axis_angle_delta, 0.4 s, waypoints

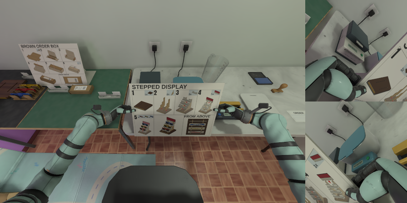R 429 -320 889, 0 100 0, 87 0 -50, 0, tips 13 29 104, 17 39 104, 4 40 104. L 429 76 888, 0 -100 0, -87 0 50, 0, tips 13 -30 104, 18 -40 105, 4 -41 104. Base. Head 0 45. Camera 152 -27 1335, 59 2 -81, 0 -100 -2

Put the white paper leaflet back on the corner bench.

right position: -0.7 1.9 3.0; thumb: 0.3 2.7 -1.3; index: -0.3 -2.1 -1.2; middle: 0.0 -0.7 -0.5
left position: -0.7 2.0 3.0; rotation: -0.52 -0.78 -0.33 0.1; thumb: 0.4 -2.9 -1.5; index: -0.3 1.9 -1.1; middle: 0.0 0.9 -0.5
